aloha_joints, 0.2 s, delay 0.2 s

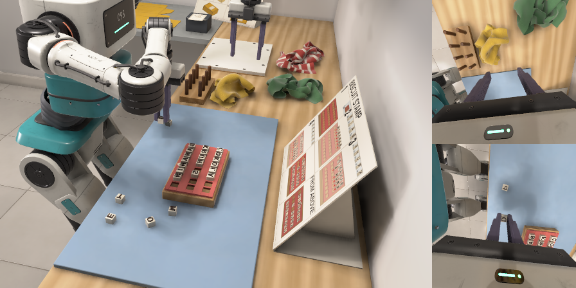R joints 86 25 -84 131 -91 96 18, 280 -62 88, 1 0 -100, 100 -4 0, 17. L joints 125 40 -117 93 -64 87 135, 481 227 204, 0 0 -100, 100 -2 0, 77. Torso joints 292. Base. Camera 602 -1035 664, -13 83 -55, 98 19 5
[2.179, 0.703, -2.034, 1.621, -1.123, 1.513, 2.351, 0.60, 1.495, 0.445, -1.467, 2.286, -1.581, 1.668, 0.307, 0.13, 0.292, 0.000, 0.000, 0.000]

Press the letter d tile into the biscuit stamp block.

[2.180, 0.703, -2.034, 1.620, -1.123, 1.514, 2.351, 0.60, 1.514, 0.613, -1.452, 2.248, -1.555, 1.671, 0.712, 0.00, 0.292, 0.000, 0.000, 0.000]
